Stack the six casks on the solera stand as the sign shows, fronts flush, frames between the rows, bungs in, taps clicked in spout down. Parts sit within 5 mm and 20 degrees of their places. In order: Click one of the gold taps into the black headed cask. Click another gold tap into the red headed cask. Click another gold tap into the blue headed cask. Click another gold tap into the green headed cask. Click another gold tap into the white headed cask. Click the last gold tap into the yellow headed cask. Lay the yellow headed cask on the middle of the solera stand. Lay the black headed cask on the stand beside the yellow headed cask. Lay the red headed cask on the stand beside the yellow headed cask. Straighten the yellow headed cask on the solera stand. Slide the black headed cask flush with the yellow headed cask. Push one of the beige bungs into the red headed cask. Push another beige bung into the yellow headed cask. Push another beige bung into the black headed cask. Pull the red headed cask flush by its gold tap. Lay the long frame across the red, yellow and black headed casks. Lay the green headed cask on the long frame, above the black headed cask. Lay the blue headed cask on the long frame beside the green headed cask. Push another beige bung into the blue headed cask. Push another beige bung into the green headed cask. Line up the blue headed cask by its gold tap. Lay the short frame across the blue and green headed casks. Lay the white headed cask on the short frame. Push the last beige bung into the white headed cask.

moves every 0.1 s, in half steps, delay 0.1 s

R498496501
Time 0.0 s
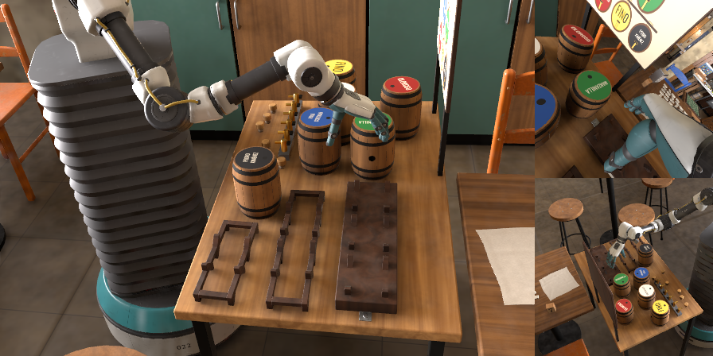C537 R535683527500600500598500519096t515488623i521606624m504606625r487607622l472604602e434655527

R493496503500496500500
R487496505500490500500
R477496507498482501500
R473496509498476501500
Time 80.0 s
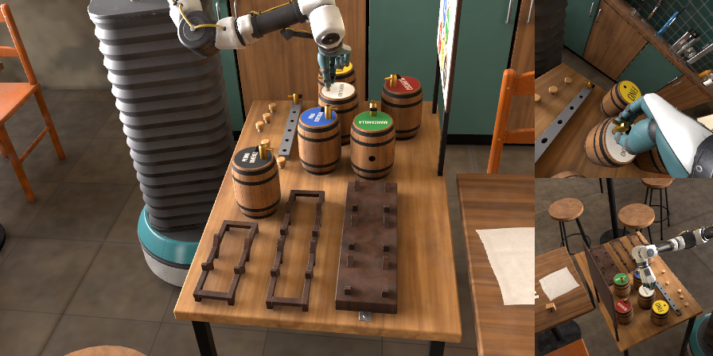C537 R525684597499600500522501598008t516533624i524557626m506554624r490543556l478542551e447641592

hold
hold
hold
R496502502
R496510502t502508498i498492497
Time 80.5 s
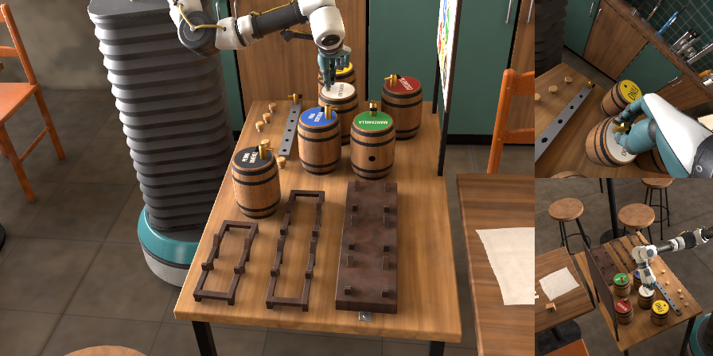C537 R525684597499600500522500598008t516533624i524557626m506554624r490543556l478542551e447641592

Rt501503499i499497499m500499500
Rt500499500i500501500m500501500
Rt500497500i500503500m500504500
Rt500495500i500505500m500506500
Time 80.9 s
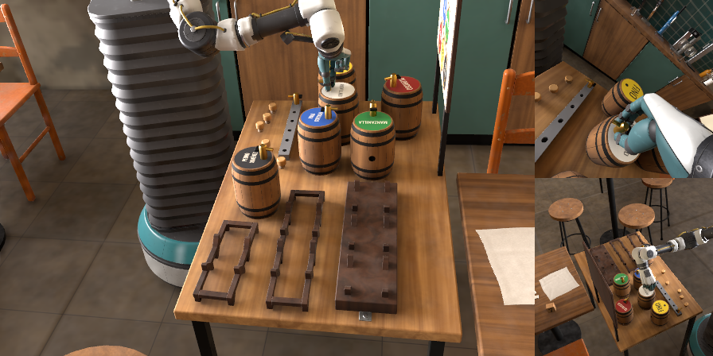C537 R525686597499600500522500598010t516531624i524558626m506554624r490543556l478542551e447641593

Rt500495500i500509499m500510500r500498503l500499502
Rt500498500i500506499r500499503l501498506
Rt500502500i500502499m500504501r500498507l500499504
R499494503t500496500i500506500m500507501r500499503
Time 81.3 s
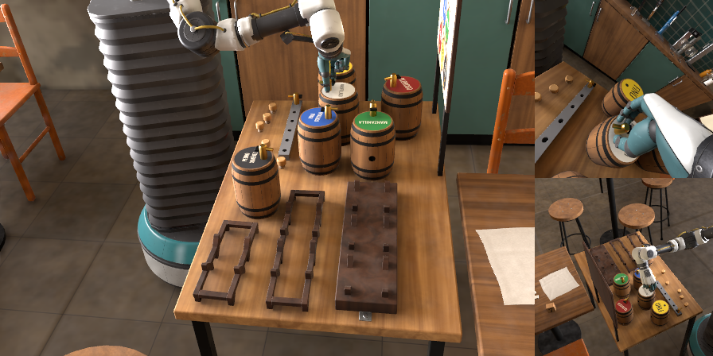C537 R525686597499600500522500598024t515526624i524566625m506565624r490542559l479540555e447641593

R499482503r500500502l500500502
R499466503m500506500r500500502
R500450504
R499444507m500501500r500500502l500500502
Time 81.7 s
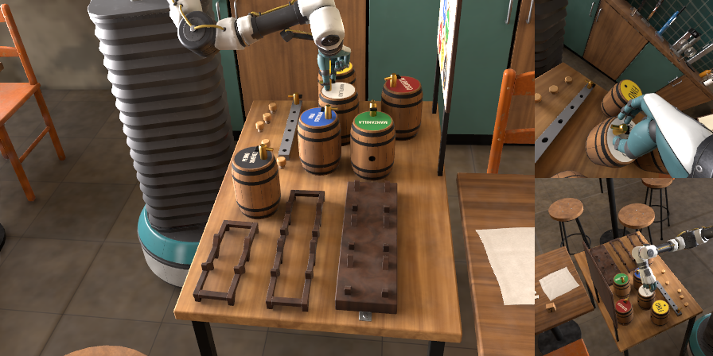C537 R525683597499600500522501598033t515523624i524571625m506571625r490541563l478540557e447640591

R501458519r500500502
R502480532
R502500532l501499501
R501508523r500499501
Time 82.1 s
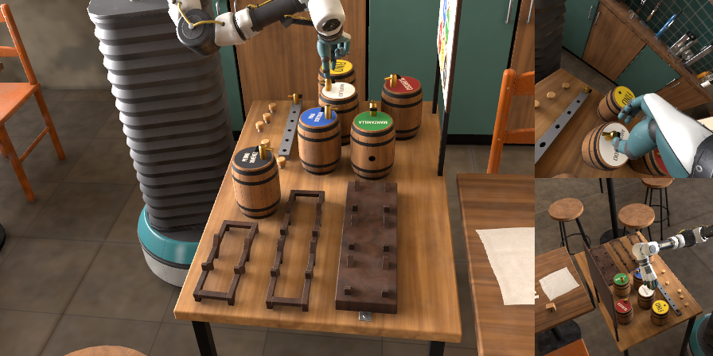C537 R525676600499600500522501598034t515522624i524571625m506572625r490541565l478540559e447639591

R500512511
R498514505
R496518502
R497524503
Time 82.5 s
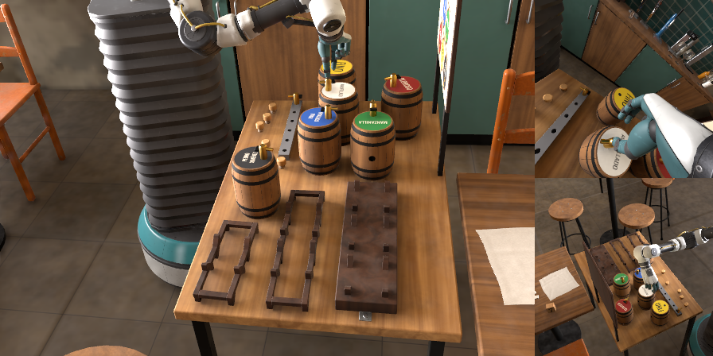C537 R526679602499600499522501598034t516522624i524571625m506572625r490540566l479539560e447641593

R499532503t499500501
R499538503
R498538501
hold
